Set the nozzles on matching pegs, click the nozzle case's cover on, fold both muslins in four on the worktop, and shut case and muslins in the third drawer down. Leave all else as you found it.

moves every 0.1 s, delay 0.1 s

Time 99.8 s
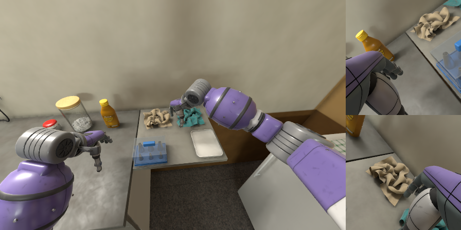C540 R504602365500600500447500585045t515507624i515589625m506544574r490540566e575563298 L435602317500600500510500401096t515512623i521394624m504394625r487393622e422602238 E494540

R493511518501497500500t500504500i500495500m500500499
R494510517500497500500t501516498i501485498m500500497r500500498
R494511517500497500500t500501500i500497500m500499500r500501500
R494513515t500504500i500496500m500500501r500500501
R494516512501499500500t500501501i500498501r500500501
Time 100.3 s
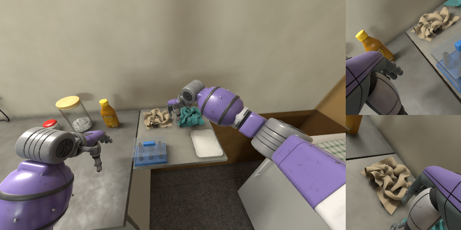C540 R500608375500600500442500581025t515518624i516574625m506543573r490540565e564563301 L435602317500600500510500401096t515512623i521394624m504394625r487393622e422602238 E494540

R495518509t500508500i500497500
R496519506500499500500t500504500i500496500
R497521505t500505500i500496500
R496520505t500504500i499496500
R497516504t500504500i499496500
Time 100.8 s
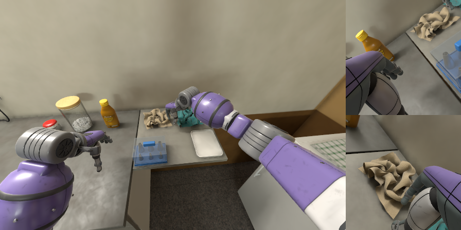C540 R498619379500600500441501580018t515524625i516570625m506544574r490540566e557566302 L435602317500600500510500401096t515512623i521394624m504394625r487393622e422602238 E494540

R498510503t500504499i500496499
R499505501t501515496i502486496m500500498r500500498
R500502500t500503499i500497499m501500500r500500499
Rt501511497i502490497m500500498r500500498
Rt499493502i499506502m500500501r500500501
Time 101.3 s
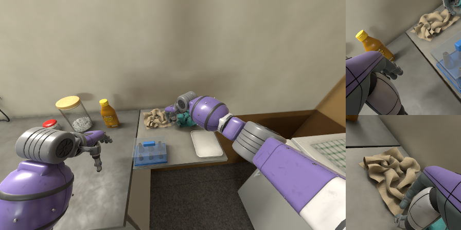C540 R497622380500600500441500580001t516535622i516559623m506544573r490540565e555567301 L435602317500600500510500401096t515512623i521394624m504394625r487393622e422602238 E494540

Rt500501500i500499500m499500500r500500501
Rt499492502i498507502m500500502
Ri499504501m500500501
R500499500
hold
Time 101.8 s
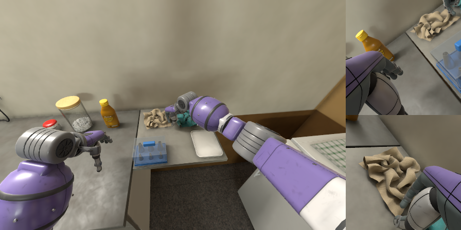C540 R497622380500600500441500580008t515530624i515564625m506544574r490540566e555567301 L435602317500600500510500401096t515512623i521394624m504394625r487393622e422602238 E494540

hold
hold
R495504507t500499500
R491508513
R490508512
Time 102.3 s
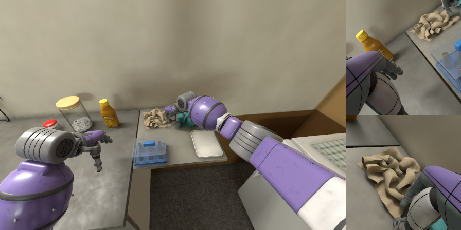C540 R495623382500600500441500580011t515528624i515565625m506544574r490540566e553566302 L435602317500600500510500401096t515512623i521394624m504394625r487393622e422602238 E494540

R493507509
R497507505
R499506501
R500505500
R500503500
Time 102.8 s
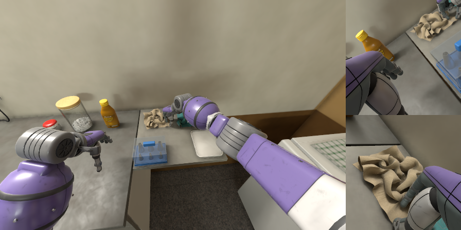C540 R493627385500600500441500580012t515528624i515565625m506544574r490540566e543564303 L435602317500600500510500401096t515512623i521394624m504394625r487393622e422602238 E494540

Rt500501500
Rt501507499i501495499m500500499r500500499
Rt502514497i502488497m500500497r500500497
Rt503524492i504478492
Rt503529487i505473487m500500497r500500497
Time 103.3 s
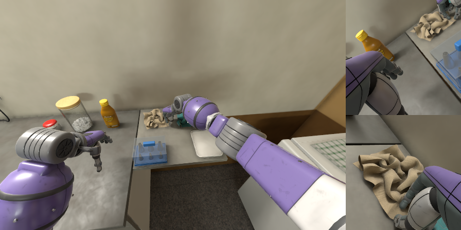C540 R493628385500600500441500580000t517540621i518553622m506544572r490540563e543564303 L435602317500600500510500401096t515512623i521394624m504394625r487393622e422602238 E494540

Rt502523489i503479489m500500497r500500497
Ri503481490m500500497
Ri504480490m500500497r500500497
Rt504522489i504479489m500500497r500501497
Rt504523489i504478489m500500497
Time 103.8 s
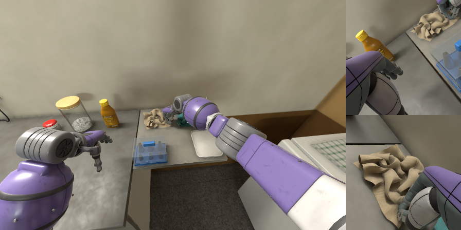C540 R493628385500600500441500580000t515543621i517552622m506544568r490541559e543564303 L435602317500600500510500401096t515512623i521394624m504394625r487393622e422602238 E494540

Rt500493504i499506504m500500507r500500507
Rt501505500i500498500m500500506r500499507
Rt501495503i499506502m500500507r500499507
Rt501501500i499500500m500500502r500500502
Rt501508497i501492497m500500499r500500499
